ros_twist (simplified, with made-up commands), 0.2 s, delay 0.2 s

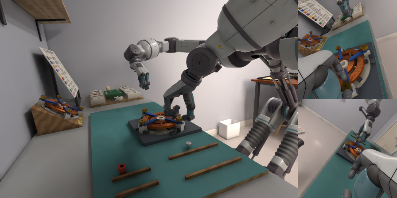R 640 -317 124, 0 1 -100, -1 100 1, 17, tips 24 32 133, 25 84 135, 9 54 92. L 639 96 70, -1 0 -100, -43 90 1, 14, tips 25 -34 133, 26 -82 135, 9 -54 92. Base. Camera 923 626 313, -30 -92 -25, -94 33 -9

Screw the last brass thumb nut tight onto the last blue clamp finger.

right_twist: {linear: {x: 0.000, y: 0.000, z: 0.000}, angular: {x: 0.00, y: 0.00, z: 0.00}}
right_gripper: {position: 0.017}
right_thumb: {thumb_x: 0.000, thumb_y: 0.000, thumb_z: 0.000}
right_index: {index_x: 0.000, index_y: 0.000, index_z: 0.000}
right_middle: {middle_x: 0.000, middle_y: 0.000, middle_z: 0.000}
left_twist: {linear: {x: -0.002, y: -0.001, z: -0.003}, angular: {x: 0.00, y: 0.01, z: 0.55}}
left_gripper: {position: 0.014}
left_thumb: {thumb_x: 0.000, thumb_y: 0.000, thumb_z: 0.000}
left_index: {index_x: 0.000, index_y: 0.000, index_z: 0.000}
left_middle: {middle_x: 0.000, middle_y: 0.000, middle_z: 0.000}
cmd_vel: {linear: {x: 0.000, y: 0.000}, angular: {z: 0.00}}
